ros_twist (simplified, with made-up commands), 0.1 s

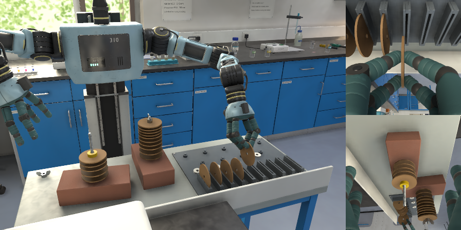R 522 -230 224, 7 37 -93, -99 17 0, 112, tips 19 -66 131, 19 66 131, -19 66 131, -19 -66 131. L 612 356 114, 53 0 -85, 0 100 0, 0, tips 18 6 131, 19 -8 131, -19 -7 131, -19 6 130. Base. Camera 1255 -88 534, -87 28 -39, 31 95 0

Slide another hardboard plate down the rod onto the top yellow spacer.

right_twist: {linear: {x: 0.000, y: 0.000, z: 0.000}, angular: {x: 0.00, y: 0.00, z: 0.00}}
right_gripper: {position: 0.112}
right_thumb: {thumb_x: 0.000, thumb_y: 0.000, thumb_z: 0.000}
right_index: {index_x: 0.000, index_y: 0.000, index_z: 0.000}
right_middle: {middle_x: 0.000, middle_y: 0.000, middle_z: 0.000}
right_ring: {ring_x: 0.000, ring_y: 0.000, ring_z: 0.000}
left_twist: {linear: {x: -0.058, y: -0.215, z: 0.156}, angular: {x: -0.55, y: -0.17, z: 0.12}}
left_gripper: {position: 0.000}
left_thumb: {thumb_x: 0.000, thumb_y: 0.000, thumb_z: 0.000}
left_index: {index_x: 0.000, index_y: 0.000, index_z: 0.000}
left_middle: {middle_x: 0.000, middle_y: 0.000, middle_z: 0.000}
left_ring: {ring_x: 0.000, ring_y: 0.000, ring_z: 0.000}
cmd_vel: {linear: {x: 0.000, y: 0.000}, angular: {z: 0.00}}
